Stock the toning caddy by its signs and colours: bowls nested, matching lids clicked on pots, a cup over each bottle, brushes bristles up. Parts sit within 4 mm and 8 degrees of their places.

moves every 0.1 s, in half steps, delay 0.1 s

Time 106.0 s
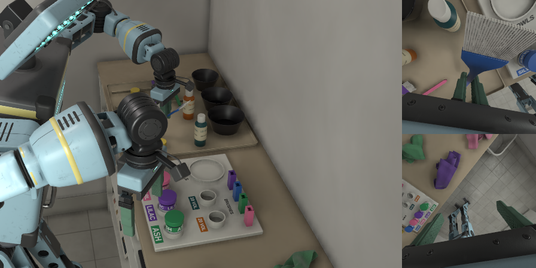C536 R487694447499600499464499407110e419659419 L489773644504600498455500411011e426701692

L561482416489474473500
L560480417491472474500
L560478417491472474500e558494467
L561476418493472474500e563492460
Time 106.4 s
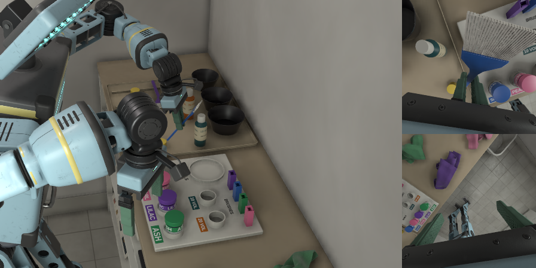C536 R487694447499600499464499407110e418659419 L502768626524597493474499403011e437701687

L563476417494472472500e565496452
L561476418496472471500e567500446
L560478420497474472500e568502437
L560478420499474473500e569504428
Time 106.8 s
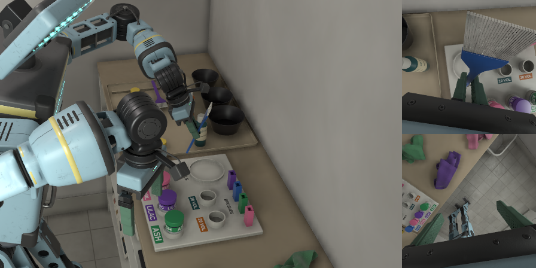C536 R487694447499600499464499407110e418658419 L515763608544590497495499400011e451700677

L559474422500472471500e569502418
L558478421502472472500e567504410
L558476423503472473500e563504402
L556478427503474473500e553504398
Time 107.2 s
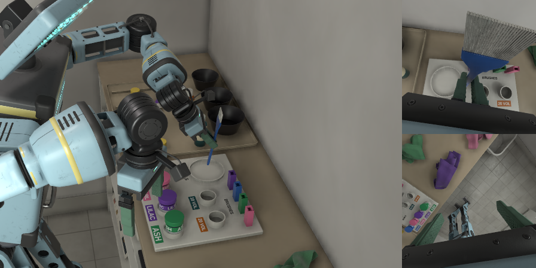C536 R487694447499600499464499407110e419659419 L528758591561579508515499401011e466701660

L538502446503482481500
L524522468503490488500
L509522489502494494500
hold
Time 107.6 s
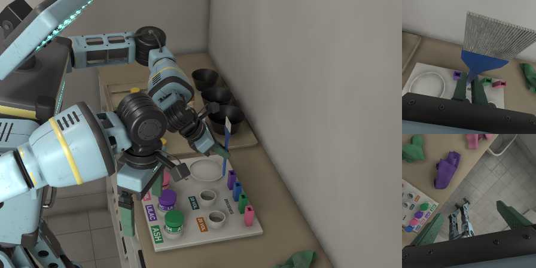C536 R487694447499600499464499407110e418659419 L536760580569570518527499404011e475703643

hold
L500500500
L502500497
L513502487501502503500
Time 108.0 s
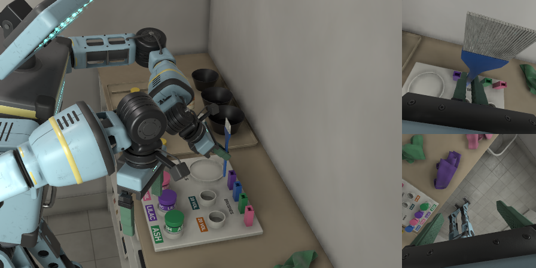C536 R487694447499600499464499407110e418659419 L536760581569570519527499404011e475704642

L526502479499502504500
L541506482498502503500
L547510491
L537516498
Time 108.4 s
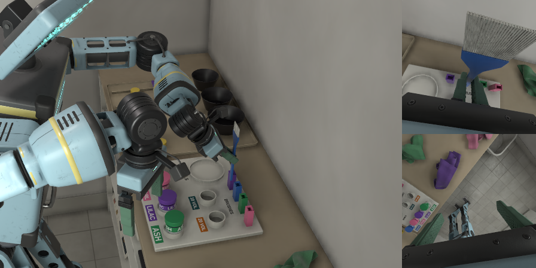C536 R487694447499600499464499407110e418659419 L543761577567572518526499404011e476705638

L523518501
L511520502e502504494
L502520501
L500512500
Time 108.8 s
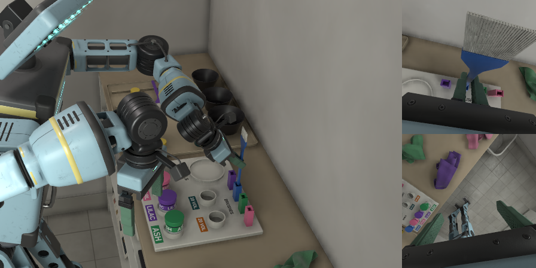C536 R487694447499600499464499407110e418659419 L547765577568572517526499403011e477707635

hold
hold
hold
L500516500
L500532500
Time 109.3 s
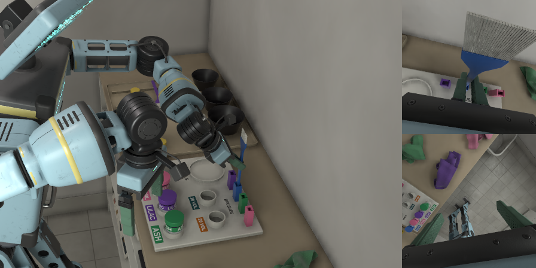C536 R487694447499600499464499407110e418659419 L547766577568572517526499403011e477708635

L500544500
L500544500
L500542500
L500532500
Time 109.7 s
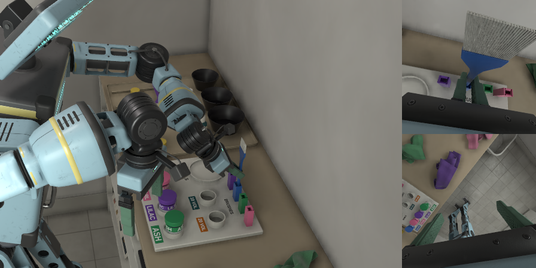C536 R487694447499600499464499407110e418659419 L547775577568572517526499403011e477713634

L500518500
hold
hold
L500500500500500500514
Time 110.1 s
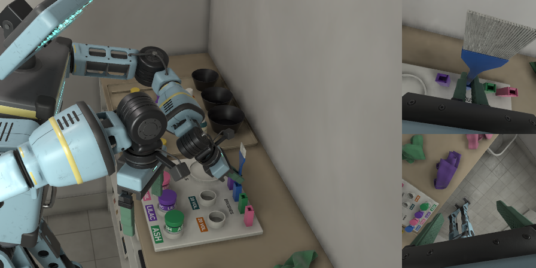C536 R487694447499600499464499407110e418659419 L547779577568572517526499403011e476716633

hold
hold
hold
L497498498e501490498
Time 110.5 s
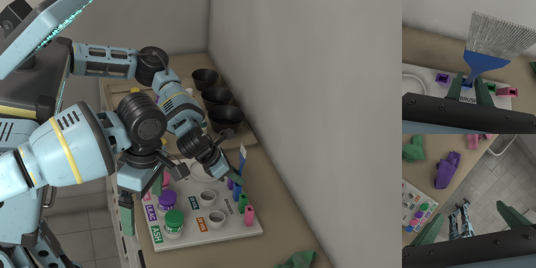C536 R487694447499600499464499407110e418659419 L547779577568572517526499403025e476716633

L480480494
L461458493
L449448504499494504500
L444450523498488511500
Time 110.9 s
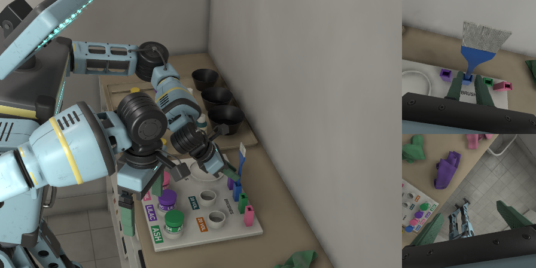C536 R487694447499600499464499407110e418659419 L540771577567572518527499404025e476711636

L450474551494482516500e489478545
L450502575493474522500e481490557
L450514587491470525500e475500563
L451514585489470524500e471502565
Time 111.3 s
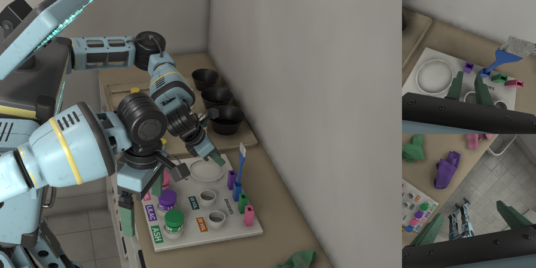C536 R487694447499600500464499407110e418659419 L530769588554581523541499409025e474708644

L451516585487470523500e467504567
L452514583486470522500e463506567
L452512583486470522500e456504567
L450514582484470521500e451504566
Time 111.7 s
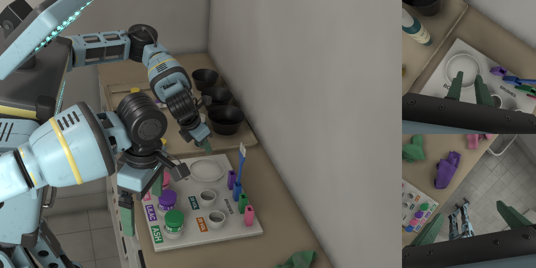C536 R487694447499600500464499407110e418659419 L518772609532591525563499422025e464709662

L451514580482470519500
L452514579483472518500
L452512579482472517500
L451512578480470516500
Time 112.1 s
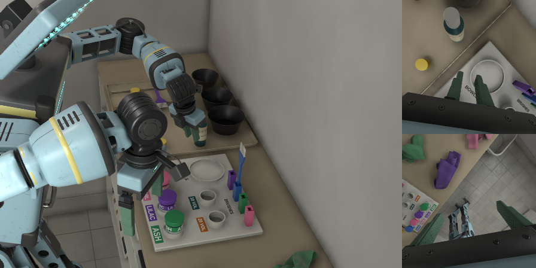C536 R487694447499600500464499407110e418659419 L509774624517597518577499436025e455710673

L452512579480470516500
L453512577478472514500e429494549
L455512578477472513500
L455510578478472512500
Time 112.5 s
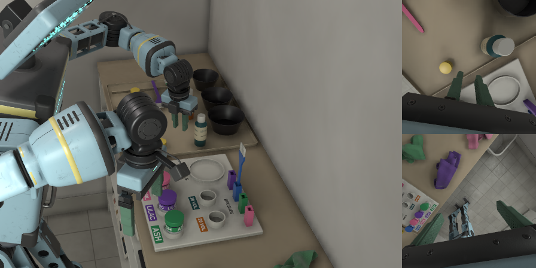C536 R487694447499600500464499407110e418659419 L498777641503600505589499454025e440711685

L453512577479470510500
L456510577477470509500
L456510577476472508500
L457508575475472505500
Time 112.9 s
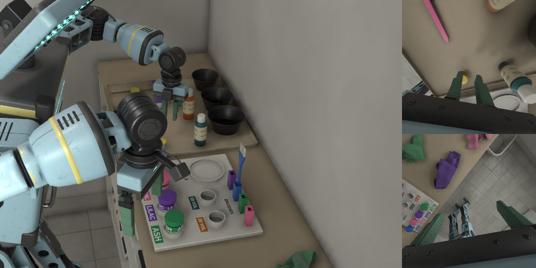C536 R487694447499600500464499407110e418658419 L489779658497599487597500475025e423710693

L457510575475472505500
L459510576474470502500
L461508577474470502500
L461508577476472501500
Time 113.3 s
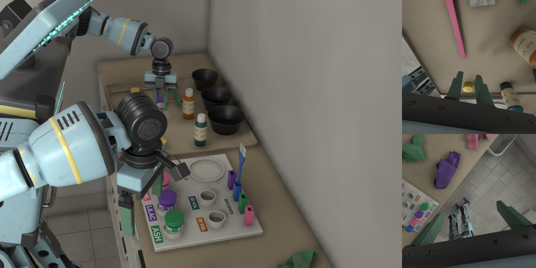C536 R487694447499600500464499407110e418658419 L479781674499595468600500497025e407708697

L461508577475472498500
L458508578475472498500
L461508577476472496500
L466510573476472496500
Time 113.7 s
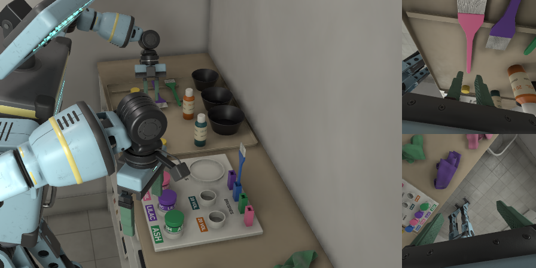C536 R487694447499600500464499407110e418658419 L469783693511586450598500521025e396705698

L475524553483480496500
L487536530492488497500
L495526511
hold
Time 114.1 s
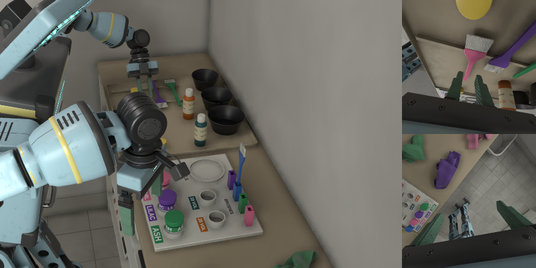C536 R487694447499600499464499407110e418658419 L466788701518581445595500532025e397706698

L498500499500500500500
hold
hold
L508506477
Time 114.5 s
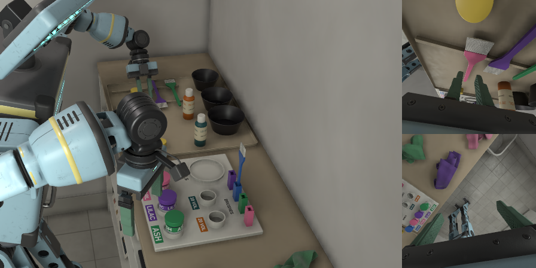C536 R487694447499600499464499407110e418658419 L466788701519581445595500532025e397706698

L517510453497500501500
L522516442
L522524442
L513538463
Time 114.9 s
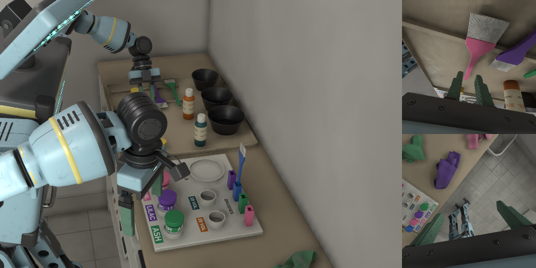C536 R487694447499600499464499407110e418658419 L469791692518581444595501532025e398707698

L503546488
L500536500
L502518501
L502506501
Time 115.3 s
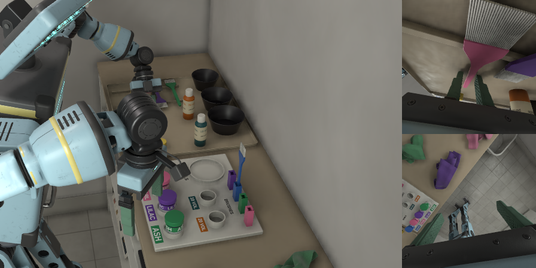C536 R487694447499600499464499407110e418658419 L470798689518580443595501532025e401710698

L502508501501500498482
hold
hold
hold
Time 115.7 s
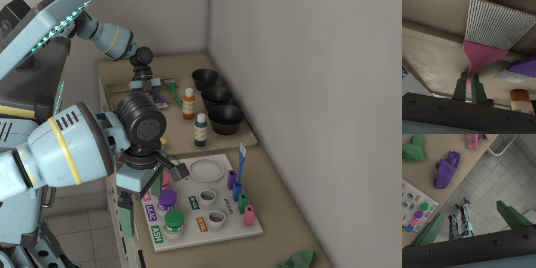C536 R487694447499600500464499407110e418658419 L469798688518580443595501532011e401710698

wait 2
L506480502
L506448499
L506416492503502502500
L506406480506506502500
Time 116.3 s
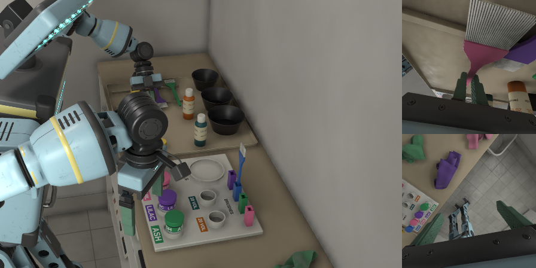C536 R487694447499600499464499407110e418659419 L470791688519581444595500532011e399708698

L519428457514516504500
L532460435520524506500
L540480421523528506500
L540486421524528504500
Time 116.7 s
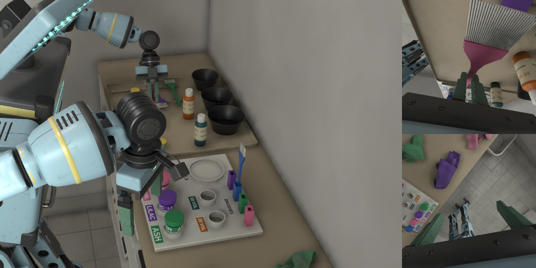C536 R487694447499600499464499407110e418658419 L475778678509587452598500519011e397705698

L539488423525526502500
L538488425526526501500
L539488423527528499500
L542488422526528498500e580512481
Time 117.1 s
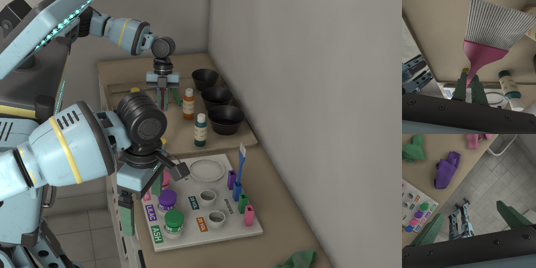C536 R487694447499600499464499407110e418658419 L484775661500595469600500498011e409709697

L544490423524526497500
L544488423525526495500
L541488424525528495500
L542486422526528493500
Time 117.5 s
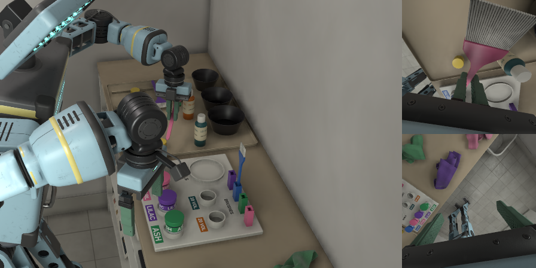C536 R487694447499600499464499407110e418658419 L493773644498599488597499478011e427712692

L544488423524528492500
L544486423523528491500
L547486423522528488500e581494439
L548486421523526487500e578488434
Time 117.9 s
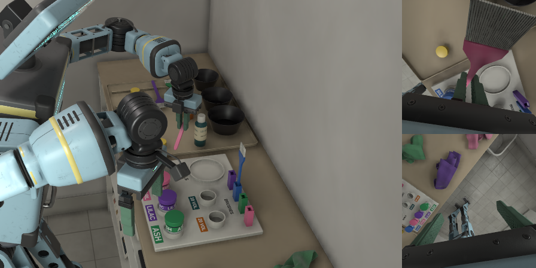C536 R487694447499600499464499407110e418658419 L503770627503600506590500457011e445713681

L547486423523526487500
L547484423522528486500
L548486421520528484500
L548484421518528483500
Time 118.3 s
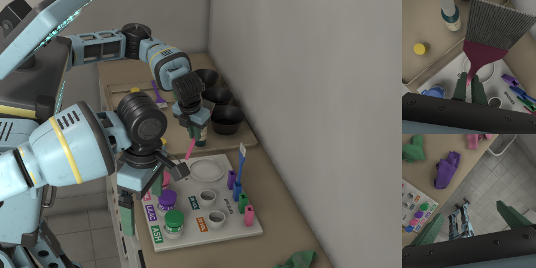C536 R487694447499600499464499407110e418658419 L513767610516596521580500440011e461711666

L549484420518528483500
L547484418518528481500e542482422
L547484418516528479500e535480422
L549482420516526479500e529484423
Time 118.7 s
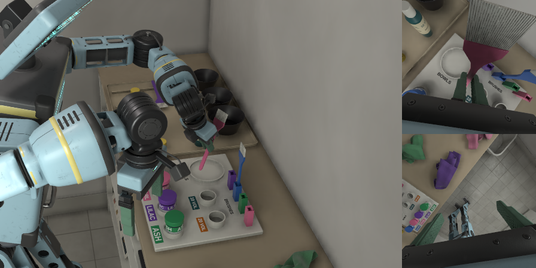C536 R487694447499600499464499407110e418658419 L525763591536589529563499423011e474708645

L550482418514528478500e524488425
L548484417514528478500e520492427
L549480415512528479500e516490429
L549484415510528478500e512492431
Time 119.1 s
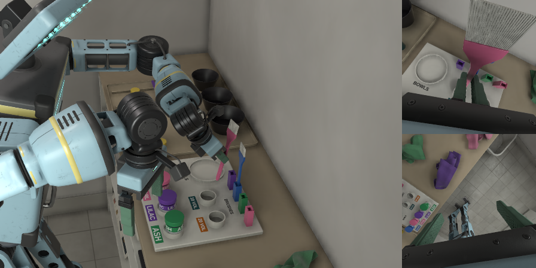C536 R487694447499600499464499407110e418658419 L535760575553580529548500413011e477706632

L549482415509528475500e507494435
L544486419508526477500e505498438
L533506440504520483500
L519524467502512489500
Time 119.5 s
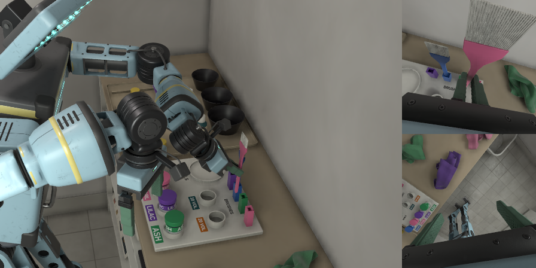C536 R487694447499600499464499407110e418658419 L545757557570568522530500405011e479704617

L508522488
hold
hold
hold
L514504483499500502500
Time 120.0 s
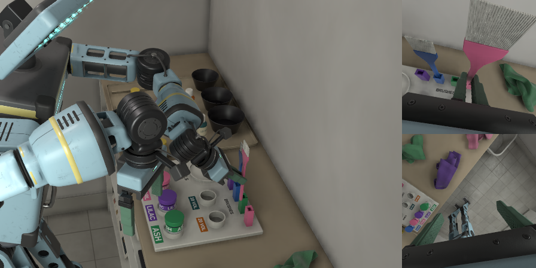C536 R487694447499600499464499407110e418659419 L546760554573565520527499404011e479707614

L529506471498502503500
L533514476
L529522493
L516524501
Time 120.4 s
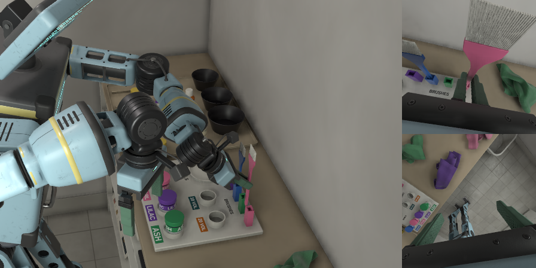C536 R487694447499600499464499407110e418659419 L551762550572567519526499404011e479709608

L504522501
L500514500
hold
L500500500
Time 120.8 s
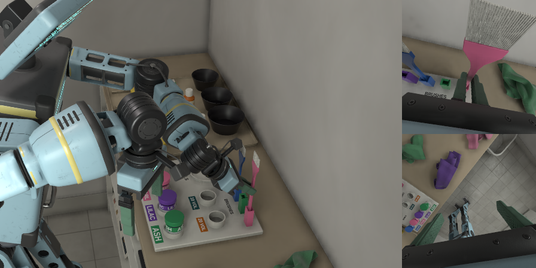C536 R487694447499600499464499407110e418659419 L553766550572566519526499403011e479712606

hold
L500502500
L500516500
L500532500e496512492
L500542500e495518489
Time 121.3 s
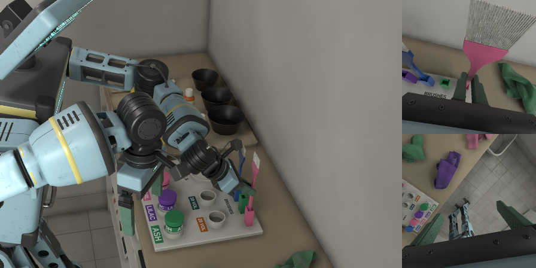C536 R487694447499600499464499407110e418658419 L553769550572567519526499404011e478714606

L500542500e495522489
L498544499e497524491
L500534500
L502518501
